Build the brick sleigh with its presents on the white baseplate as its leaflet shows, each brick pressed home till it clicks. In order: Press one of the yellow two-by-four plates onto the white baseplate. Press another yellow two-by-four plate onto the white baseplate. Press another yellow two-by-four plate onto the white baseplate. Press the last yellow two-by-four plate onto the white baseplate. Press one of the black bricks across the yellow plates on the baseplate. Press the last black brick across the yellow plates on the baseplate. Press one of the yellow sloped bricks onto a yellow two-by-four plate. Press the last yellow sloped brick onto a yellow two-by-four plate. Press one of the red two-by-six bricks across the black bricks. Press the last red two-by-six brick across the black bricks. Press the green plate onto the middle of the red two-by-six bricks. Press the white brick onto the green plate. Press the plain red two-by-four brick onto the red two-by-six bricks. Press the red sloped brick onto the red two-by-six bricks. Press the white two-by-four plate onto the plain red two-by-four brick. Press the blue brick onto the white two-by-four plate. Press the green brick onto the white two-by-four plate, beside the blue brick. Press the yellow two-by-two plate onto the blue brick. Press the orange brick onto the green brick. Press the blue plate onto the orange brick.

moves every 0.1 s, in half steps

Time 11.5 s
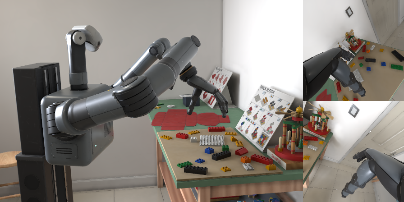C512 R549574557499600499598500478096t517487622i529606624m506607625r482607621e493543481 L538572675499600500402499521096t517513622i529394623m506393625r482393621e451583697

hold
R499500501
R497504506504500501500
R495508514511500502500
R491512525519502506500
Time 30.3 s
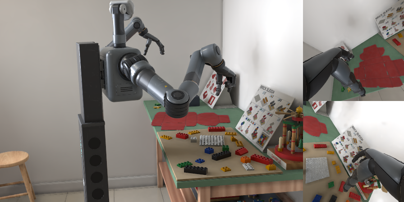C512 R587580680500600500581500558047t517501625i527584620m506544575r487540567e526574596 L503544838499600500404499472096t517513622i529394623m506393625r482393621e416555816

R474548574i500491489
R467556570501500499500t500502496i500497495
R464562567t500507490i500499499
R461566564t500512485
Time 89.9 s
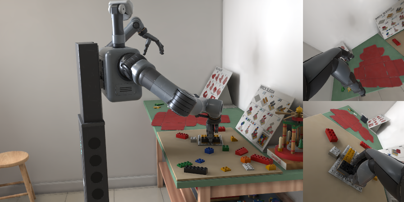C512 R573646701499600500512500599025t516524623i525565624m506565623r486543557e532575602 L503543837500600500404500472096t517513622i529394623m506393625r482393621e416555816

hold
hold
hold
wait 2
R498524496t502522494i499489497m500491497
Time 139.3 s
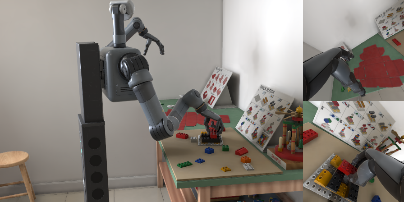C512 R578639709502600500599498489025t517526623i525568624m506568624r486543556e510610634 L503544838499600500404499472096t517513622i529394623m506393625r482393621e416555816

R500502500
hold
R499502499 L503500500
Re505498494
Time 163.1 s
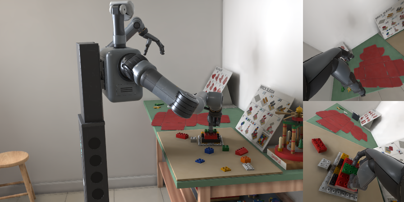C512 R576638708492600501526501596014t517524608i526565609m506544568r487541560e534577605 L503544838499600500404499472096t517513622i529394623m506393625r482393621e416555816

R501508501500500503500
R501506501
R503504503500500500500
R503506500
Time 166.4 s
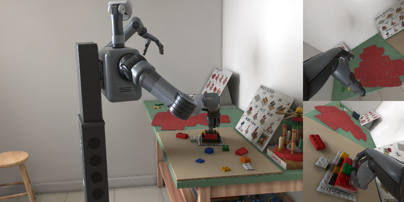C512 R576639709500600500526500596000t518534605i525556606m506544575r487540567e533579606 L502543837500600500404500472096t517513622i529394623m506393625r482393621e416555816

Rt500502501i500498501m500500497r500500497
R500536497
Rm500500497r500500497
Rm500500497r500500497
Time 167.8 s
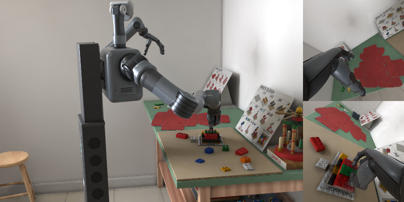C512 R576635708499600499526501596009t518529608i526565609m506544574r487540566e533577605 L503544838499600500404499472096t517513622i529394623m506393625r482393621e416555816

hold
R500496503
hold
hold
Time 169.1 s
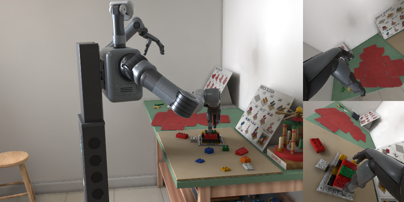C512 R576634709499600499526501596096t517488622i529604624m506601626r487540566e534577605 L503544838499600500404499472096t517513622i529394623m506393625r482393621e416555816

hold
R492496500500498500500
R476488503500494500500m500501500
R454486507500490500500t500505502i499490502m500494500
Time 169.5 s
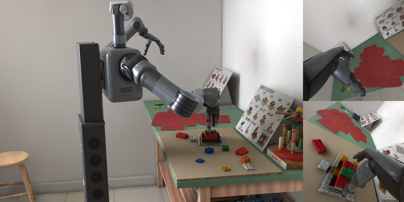C512 R574633709499600499524501597096t517487622i529607623m506607624r487540566e533576604 L504544838499600500404499472096t517513622i529394623m506393625r482393621e416555816

R431490511500484500500t500511502i498484502m500488500
R423502511500482500500t500511502i499486501m500488500
R430516512500484500500t500510500i499490499m500488500
R445532510500486500500t500511499i499490499m500488500
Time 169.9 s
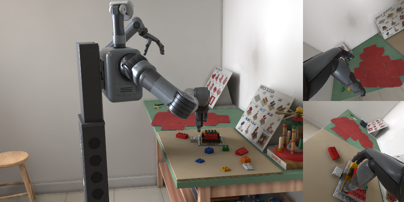C512 R559633711499600499513501599075t517499624i527589625m506593624r487540566e531578603 L503544838499600500404499472096t517513622i529394623m506393625r482393621e416555816

R462544506500490500500t500510500i499489500m500488500
R479542503t500512500i499494500m500490500
R490532502t500505500i500496500m500495500
R497518500500498500500t500504500m500497500
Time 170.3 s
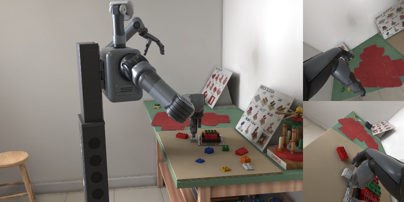C512 R553641712499600499508501600051t517512624i527579625m506580625r487540566e528582603 L503544838499600500404499472096t517513622i529394623m506393625r482393621e416555816

Rt500503500
Rt500504500i500498500m500498500
Rt500514498i499492499m500493498r500500498
Rt500503500i500499500m500498500r500500501
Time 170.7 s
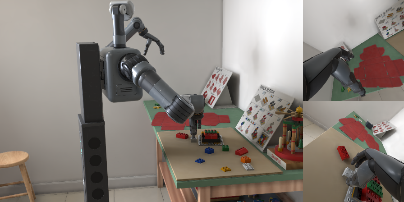C512 R553642712499600499507501600042t517518623i526576624m506576624r487540566e528582603 L503544838499600500404499472096t517513622i529394623m506393625r482393621e416555816

R500500500t500498500i500502500m500502500r500500501
Rm500504501
hold
hold
hold
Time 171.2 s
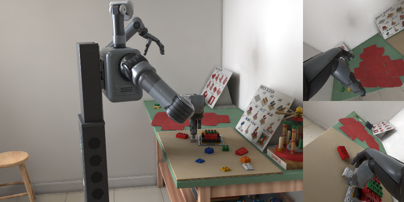C512 R553642712499600499507501600045t517516623i526578624m506578625r487540567e528582603 L503544838499600500404499472096t517513622i529394623m506393625r482393621e416555816

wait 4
R500504500
R500512500500498500500
R499520501
R499524501t500503500i500498500m500497500
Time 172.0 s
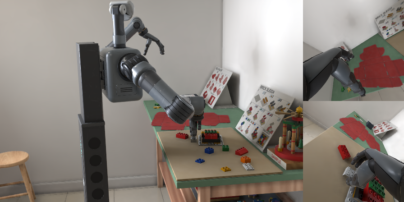C512 R553645713499600499506501600045t517516623i526577624m506578625r487540567e528583604 L503544838499600500404499472096t517513622i529394623m506393625r482393621e416555816

R500522500t500505500i500496500m500495500
R500516497i500496500m500495500
Rt500504500i500496500m500495500
R500502500t500503500i500496500m500495500
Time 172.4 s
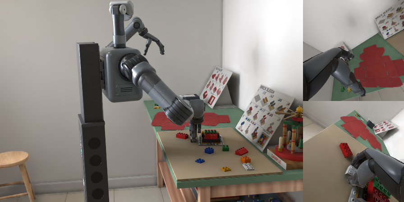C512 R553648712499600499506501600035t517521623i526573624m506573625r487540567e528584604 L503544838499600500404499472096t517513622i529394623m506393625r482393621e416555816

Rt500503500i500496500m500495500
Rt500503500i500496500m500495500
Rt500503500i500496500m500495500
Rt500499500i500496500m500501500
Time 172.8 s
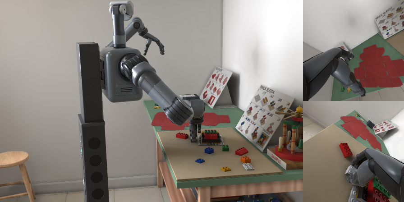C512 R553648712499600499506501600029t517523624i526569624m506568625r487540567e528584605 L503544838499600500404499472096t517513622i529394623m506393625r482393621e416555816

Rt500507499i500498500m500496499
Rt502524493i499491497m500489495r500500497
Rt504538485i499484494m500482492
R500494500t505540483i499481494m500480491r500500497
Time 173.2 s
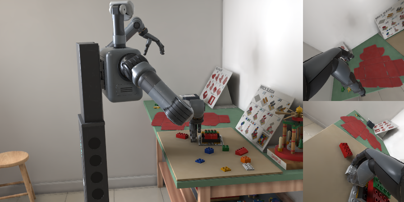C512 R553648712499600499506501600026t517525623i525568624m506567624r487540565e528584605 L503544838499600500404499472096t517513622i529394623m506393625r482393621e416555816

R500486500i498480494m500479491r500500497
R500472500r500500497
R499460499i498480493r500500497
R499448499r500500497
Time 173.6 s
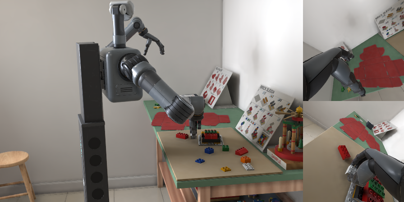C512 R553643712500600499506501600025t517526623i525567624m506567625r487540561e528582603 L503544838499600500404499472096t517513622i529394623m506393625r482393621e416555816

R500440500
R513444498t505539483r500501498
R528456496
R558472490e523466502
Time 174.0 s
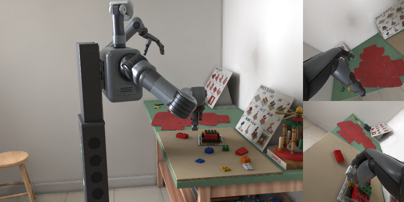C512 R556631712500600499506501600025t517526623i525567624m506567625r487541558e532576602 L503544838499600500404499472096t517513622i529394623m506393625r482393621e416555816

R577484486r500501498
R577492486500502500500
R565498488
R542504492
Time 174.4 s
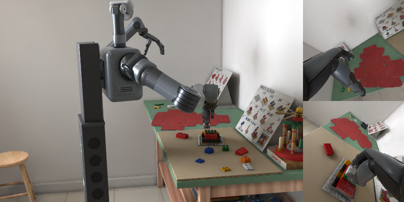C512 R571629709499600499507501600025t517526623i525567624m506567625r487542556e536571604 L504544838499600500404499472096t517513622i529394623m506393625r482393621e416555816

R525508496
R513508498
hold
hold
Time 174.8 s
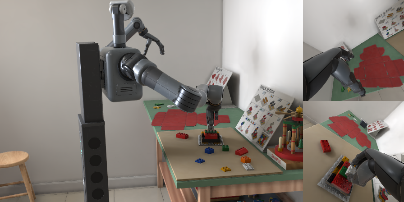C512 R575630709500600499507501600025t517526623i525567624m506567625r487542556e537572605 L503544838499600500404499472096t517513622i529394623m506393625r482393621e416555816

hold
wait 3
R499504499501502501500
R498510496
R501512499501500501500
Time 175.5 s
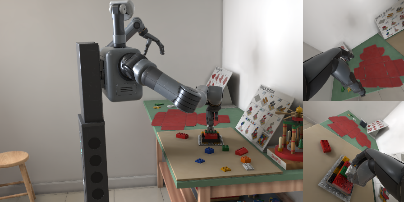C512 R574631708499600500508500600025t517526623i525567624m506567625r487542556e536572605 L503544838499600500404499472096t517513622i529394623m506393625r482393621e416555816

R503510500
R503506503
R501506501
R500510500
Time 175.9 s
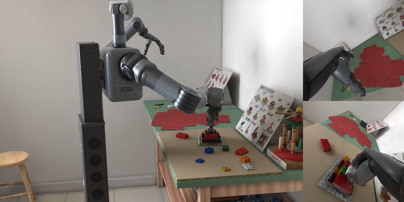C512 R575633709498600500508500600025t517526623i525567624m506567625r487542556e536573605 L504544838499600500404499472096t517513622i529394623m506393625r482393621e416555816

R499516499
R499522499
R499526499
R499530499
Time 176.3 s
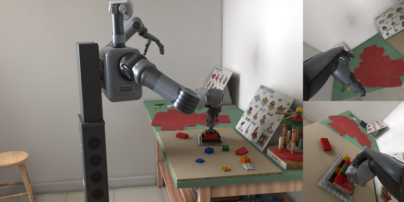C512 R575634709500600501508499600025t517525623i525567624m506566624r487542556e536574606 L503543837499600500404499472096t517513622i529394623m506393625r482393621e416555816

R500534497
R500534497
R500534497
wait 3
R500522497t502522494i499491498m500490497
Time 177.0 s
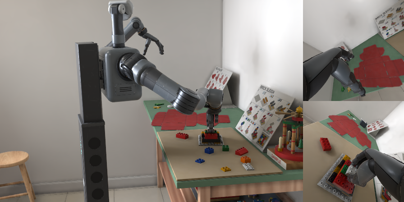C512 R575634709500600501508499600025t517525623i525566624m506566624r487542556e536574606 L503543837500600500404500472096t517513622i529394623m506393625r482393621e416555816

R500512497t500501500i500500501m500499500
R500506497t500499500i500501500m500501500
R500500497t500499500i500501500m500501500
Rt500499500i500502500m500502500
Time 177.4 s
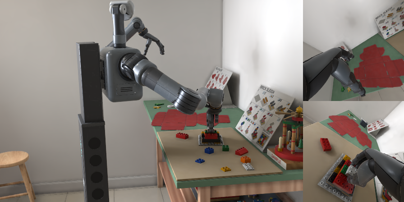C512 R575634709499600500508500600029t517522623i525568624m506568624r487542556e536574606 L503544838499600500404499472096t517513622i529394623m506393625r482393621e416555816

R498498496t500498500i500502500m500502500
Rt500492500i501509500m500509500r500499504
Rt500494500r500499505 L501500499
Rr500499505
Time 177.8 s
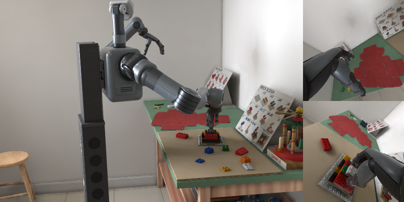C512 R575634708499600500508500600043t517516623i526576625m506575624r487541560e536573605 L503544838499600500404499472096t517513622i529394623m506393625r482393621e416555816

Rt501500500i500501500r500499506
R500498500t500501500r500499505
R499490501 L497500500
R497480503500498500500r500500502
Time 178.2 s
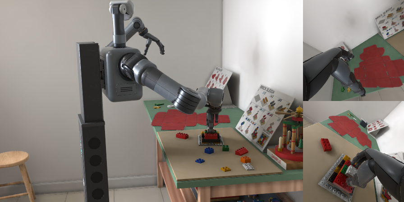C512 R575633708498600500508500600044t517516623i526577625m506577624r487540566e536573605 L503544838499600500404499472096t517513622i529394623m506393625r482393621e416555816

R488468508500492500500
R480460514500484500500t500497500i500503500m500503500
R467472522500474500500t500491500i501508500m500508500
R458488526500468500500t500486500i501513500m500513500
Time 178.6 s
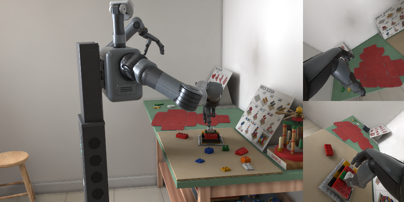C512 R570626711499600500496500600051t517513623i527580625m506581624r487540567e538571606 L503544838499600500404499472096t517513622i529394623m506393625r482393621e416555816

R453498528500466500500t500486500i501513500m500513500
R456504528500466500500m500509500
R455512529500464500500
R455518527500464500500
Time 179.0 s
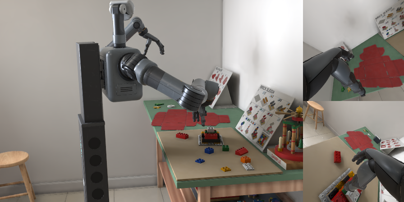C512 R559628718499600500466500594077t516500623i528593625m506594625r487540567e542573613 L503544838499600500404499472096t517513622i529394623m506393625r482393621e416555816

R456522528500466500500i500501500
R455530529500466500500
R455534529500466500500
R455538527500466500500
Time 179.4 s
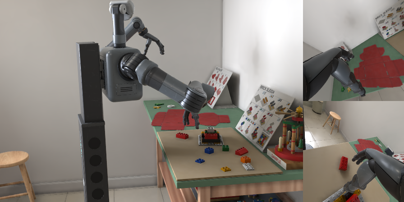C512 R550633723499600499446500584078t516499623i528594625m506594625r487540567e544576620 L503544838499600500404499472096t517513622i529394623m506393625r482393621e416555816

R455534527500468500500
R459530525500470500500 L500500500
R467524522500474500500
R474520517500480500500
